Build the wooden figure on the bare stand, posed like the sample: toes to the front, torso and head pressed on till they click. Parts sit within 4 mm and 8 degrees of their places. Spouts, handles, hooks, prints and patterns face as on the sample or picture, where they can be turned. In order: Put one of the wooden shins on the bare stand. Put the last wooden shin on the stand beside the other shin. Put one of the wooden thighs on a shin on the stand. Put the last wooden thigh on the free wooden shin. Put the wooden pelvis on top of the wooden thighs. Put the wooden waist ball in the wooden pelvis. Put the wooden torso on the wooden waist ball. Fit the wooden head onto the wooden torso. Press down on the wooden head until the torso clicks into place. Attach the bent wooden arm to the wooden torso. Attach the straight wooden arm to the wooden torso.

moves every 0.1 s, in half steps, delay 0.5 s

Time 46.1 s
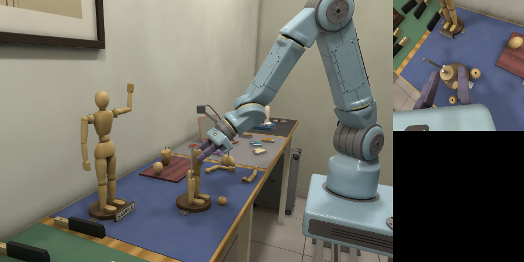C514 R503569450423561482475497597036e587470451

R483538529499462498500
R484538529499460496500
R482538527501462496500
R484538527501462497500
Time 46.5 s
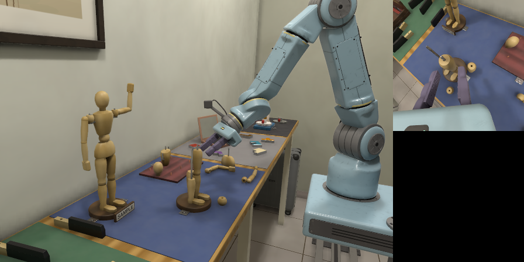C514 R508567454425561474465498594036e592467457

R486536526501464497500
R489530523501472497500
R493522517499478498500
R495514510499486498500
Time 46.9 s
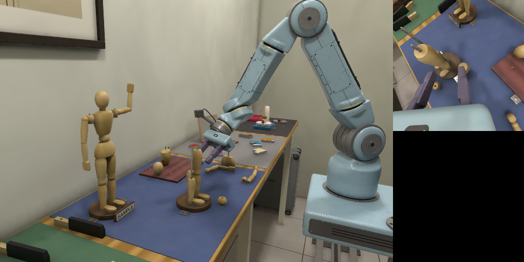C514 R504575460438563454440499580045e578473466

R496506506500494500500
hold
hold
R492512490
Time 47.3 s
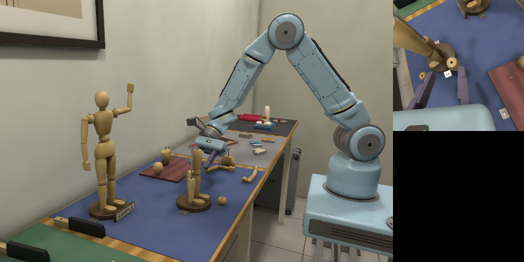C514 R502582465452565441422500563045e567481472

R485524480500498500500
R481530475502496499500
R483528476
R488522479
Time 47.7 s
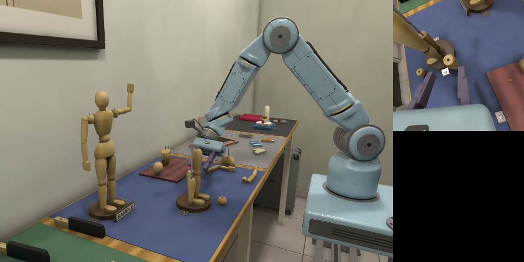C514 R501583466455565438419500559045e564483474

R492518484
R497510491
hold
hold
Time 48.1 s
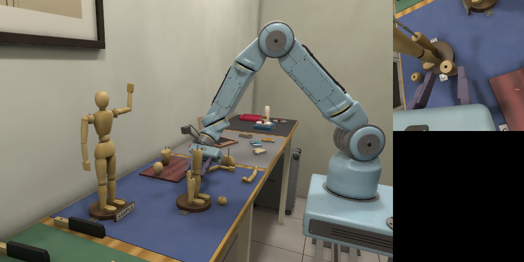C514 R498588462456565438418500558045e561486473

R500498500500500500460
R500500500500500500460
R500500500500500500460
R500500500500500500467
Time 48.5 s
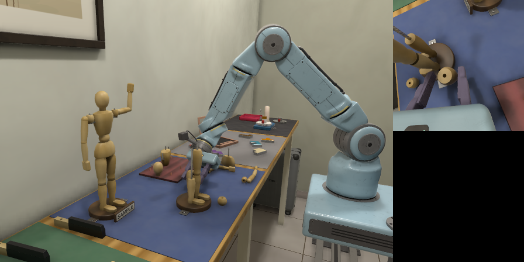C514 R496591459456565438418500558045e558489471

hold
hold
R500496500
R500480500
R504460499
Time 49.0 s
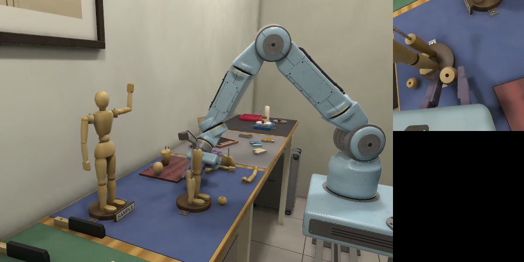C514 R496591459456565438418500558028e558489471

R514436497500496500500e544458491
R527418497500494500500e558448491
R536408494500492500500
R539402491500492500500
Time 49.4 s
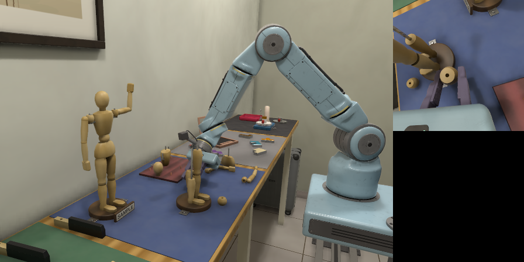C514 R496591459456565438418500558027e558489471

R538400487500490500500
R530400481500490500500
R513410470500488500500
R495420460500488500500
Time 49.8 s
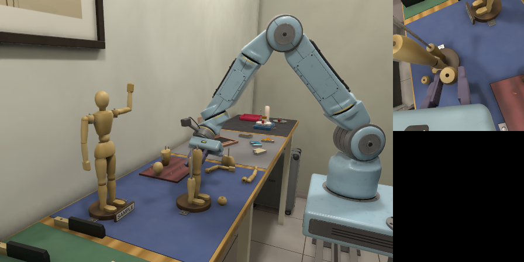C514 R498581459457565437418500557027e567481470

R474446456500490500500
R462472458498490501500
R466492469
R480498484
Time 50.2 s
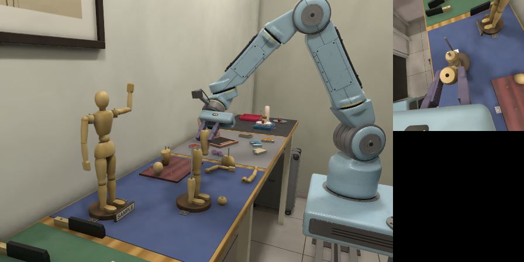C514 R507557456462565435414500551027e585469469

R492500494
R495502498
hold
hold
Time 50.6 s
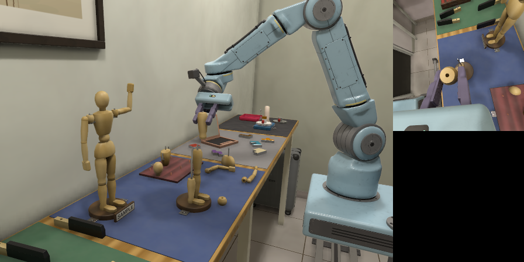C514 R503544447467565432410500543027e587468467

hold
R494500483503500503500
R486500467504500505500
R486506465502500506500
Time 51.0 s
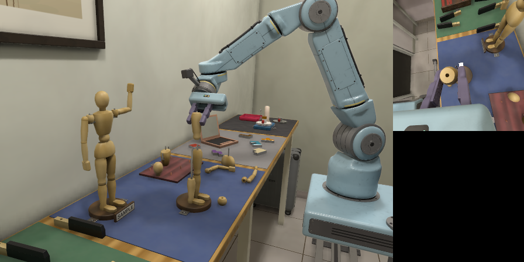C514 R500544445468565431410500543027e585469467

R490512476501500504500
R495516487
R500516494
R500516500
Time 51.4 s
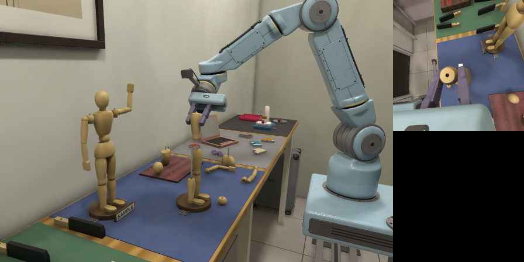C514 R499544442467565432409498542027e585469466

R500514500
R500510500
hold
R500500500
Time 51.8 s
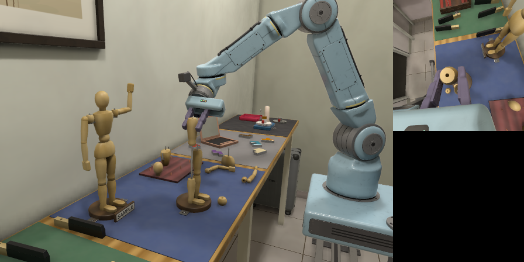C514 R497547438465565433410496542027e584470464

hold
R500502500
R500522500
R500544500e478514491
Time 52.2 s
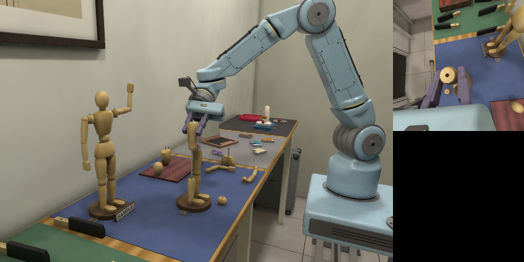C514 R497550438465565433410496542027e582471464

R500558500
R500562500
R500562500
R500558500
R500540500
R500526500
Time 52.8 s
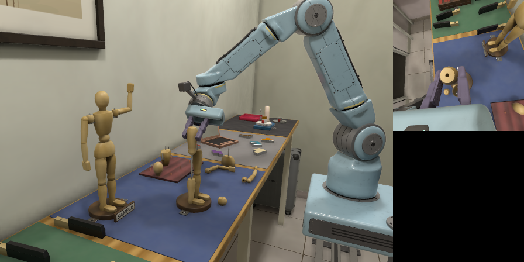C514 R497554438465565433410496542027e580472463

R500512500
hold
hold
R500502500500500500510
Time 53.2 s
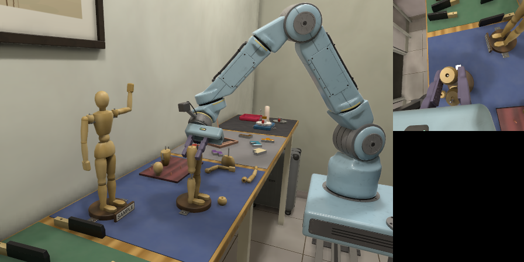C514 R497567438465565432409496542027e572477462

R500502500500500500509
hold
hold
hold
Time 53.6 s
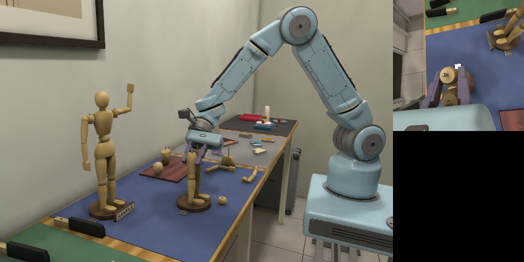C514 R497571438465565432409496542027e570478462

R498500501
R497498503
R503488514
R512474530
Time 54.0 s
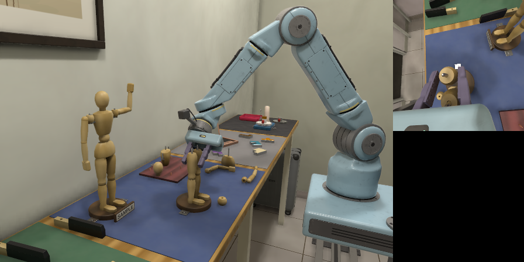C514 R497571438465565432410496542036e570478462

R524466551502502499500
R530468570502506499500
R536478585501508497500
R539490595501512497536
R539498596501512497500
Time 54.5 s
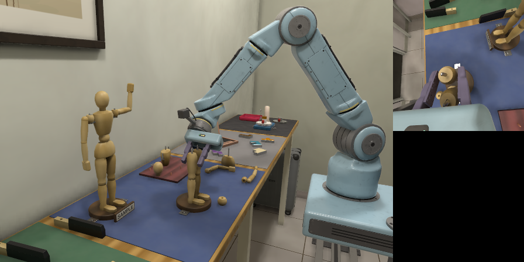C514 R497570439465565432409496542036e571478463

R539502596501512497500
R538508599501512497500e510496528
R540514598501514497500
R539520595502514495500
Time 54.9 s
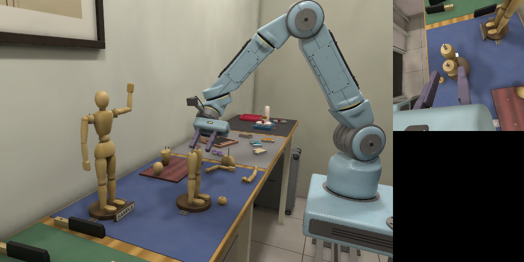C514 R503563453463566434411496546036e578473469

R539526595502514495500
R536532593501512497500
R536538593501512497500
R534544588501514497500
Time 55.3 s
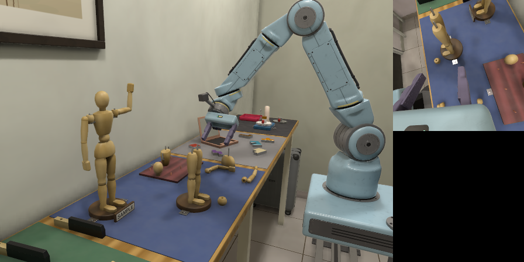C514 R512564474458567438416497554072e582471476

R536550585503514497500
R536556585503512497500e466534548
R533558584501512496500
R532556580501512496500
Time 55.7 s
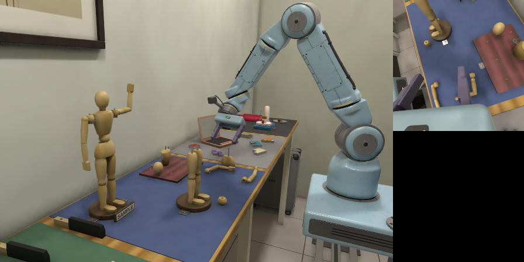C514 R521569495454569444422499562072e581472484

R531552572503512497500
R524542557502510499500
R517532543502508499500
R511518526
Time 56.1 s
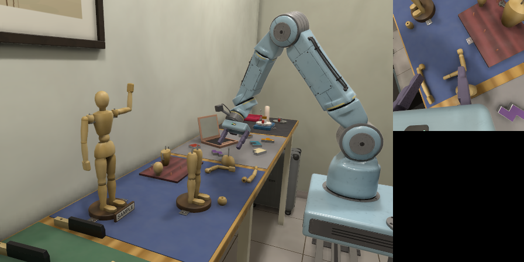C514 R528578512451570449427499568072e575479495

R504508511
R499504504
hold
hold
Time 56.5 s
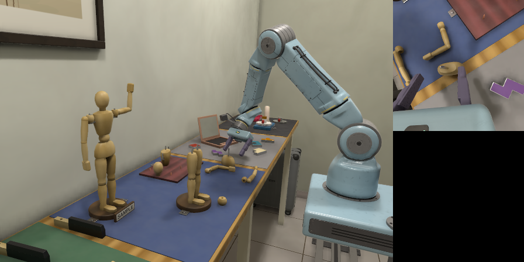C514 R536591529448572454434500575072e571487507

hold
R491512492
R484526484499502498500
R480532479
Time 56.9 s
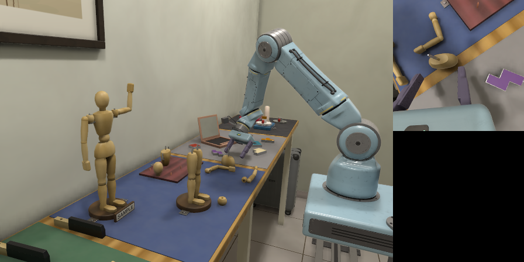C514 R537593533447572455435500576072e570489510

R480528479
R484524484
R489518487
R495510491
hold
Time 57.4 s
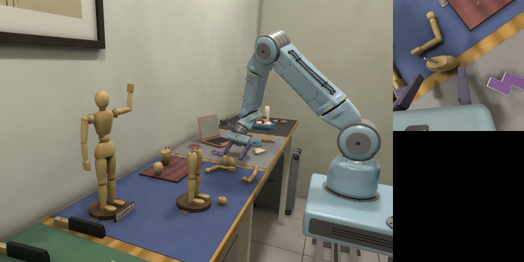C514 R535596532447573456436500577072e568491510

R497502499501500502460
R497502499501500502460
R497502499502500499460
R496502501502502499460
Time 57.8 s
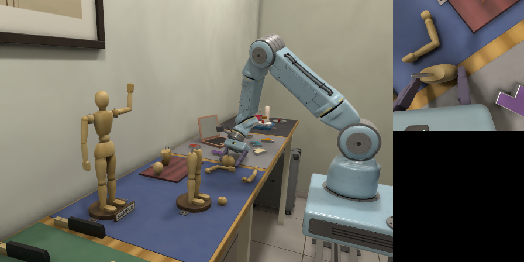C514 R532601528447573456436500577072e564494509

R497502503501502502490
R501502502501500502490
R500492500503500501490
R499472498
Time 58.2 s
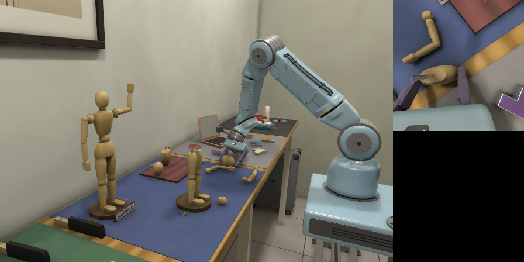C514 R532602527448572455435501576067e564494509

R494454483500508500500
R490446459500518500500
R485444438500526500500e534442427
R482442424500530500500e541438416
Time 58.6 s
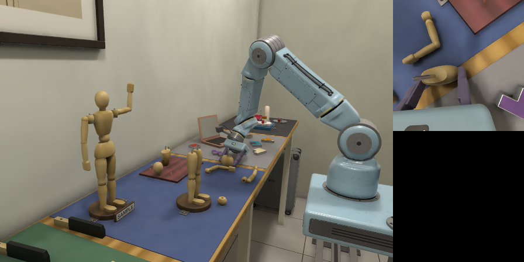C514 R532602527448572455436501577060e564494509

R478444419500532500500e551440415
R478444419500534500500
R480446418500534500500
R480446418501534502500
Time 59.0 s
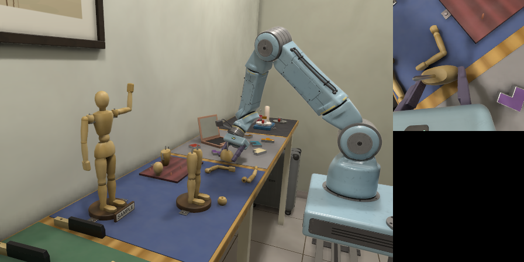C514 R530593523445573459441500581060e569486503

R480444418501534502500
R482444417500534500500
R485452427500530500500
R489466444500524500500
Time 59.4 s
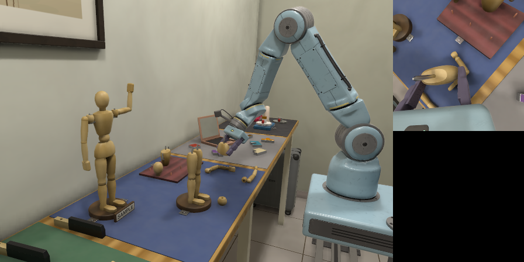C514 R526581506436573474462500593060e579473484

R489474457500518500500
R490476459500516500500
R491480461500516500500
R492484465500514500500
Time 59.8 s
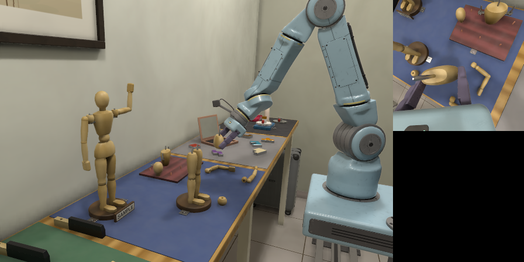C514 R521569488431572492487499599060e596464470

R493484468500514500500
R494486470500514500500
R493486468501512502500
R491486467501512502500
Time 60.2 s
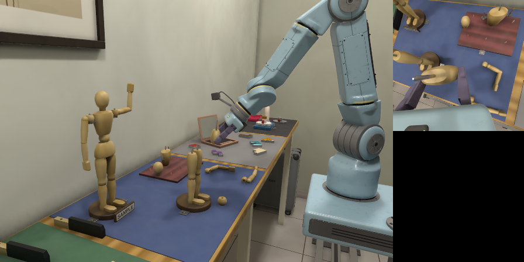C514 R519563478431572503503499600060e604462463

R491486463500514500500
R491490456500516500500
R489488451500518500500
R489488451502518499500
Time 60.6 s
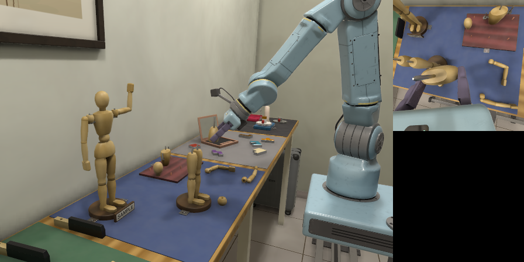C514 R517559471432572510514499599060e607462455

R489490444503520501500
R488496441501522502500
R490500453500518500500
R493502475500510500500
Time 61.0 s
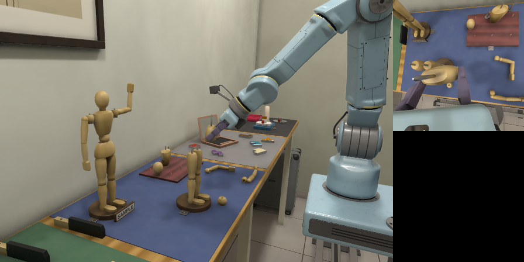C514 R515556463433572517524499597060e609465441

R499500490
R501500496500502500500
hold
hold
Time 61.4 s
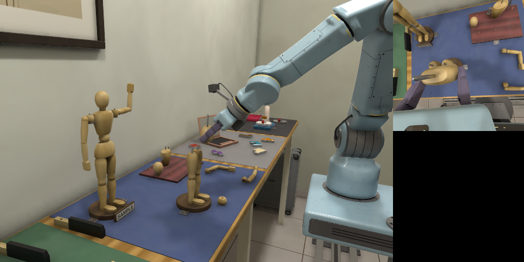C514 R513554451436571528539499592060e612472421

R483500506
R468502511497500499500
R465508514
R476512510
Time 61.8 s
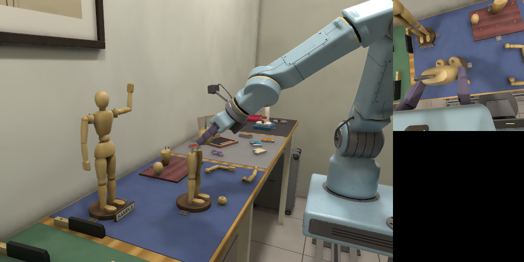C514 R512554447437571531543499590060e612476415

R489514504
R496516501
R500516500
R500514500
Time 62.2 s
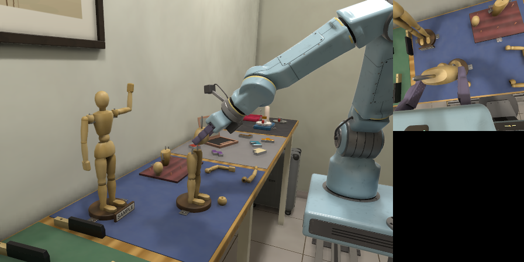C514 R508554448438572531544499590060e609476416

R501508502
hold
hold
hold
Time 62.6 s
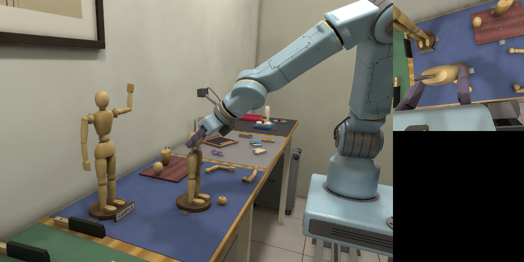C514 R505557449438572531544500590060e604477417

R500506500
R500512500
R500512500
R500510500
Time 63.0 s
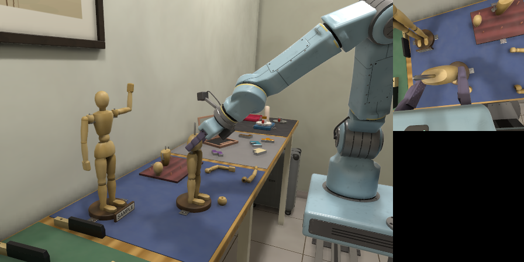C514 R505559450438572531544500590060e603477417

hold
R500502500
hold
R500502500
R500502500500500500510
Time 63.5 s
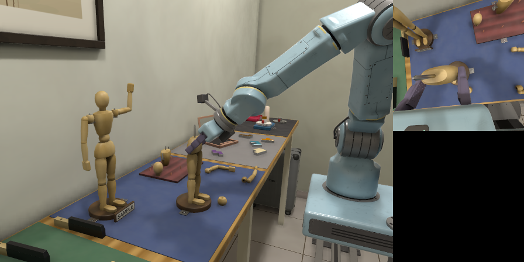C514 R505561450438572531544500590060e602478416

hold
hold
hold
hold
R500500500
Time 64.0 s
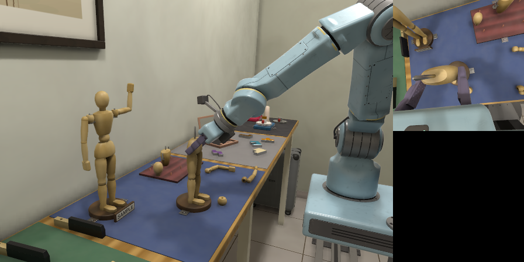C514 R505562450437572530544500590060e602478416

R503498501
R514486497
R526474491
R538476487
R540494486500498500500
R540530488
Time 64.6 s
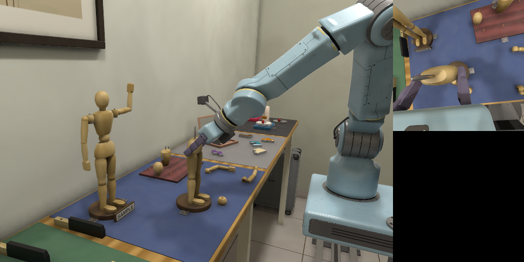C514 R505562450437572530544500590070e602478416

R542566492502496499473
R544588491502494499500
R546592493500494500500
R547594494500494500500
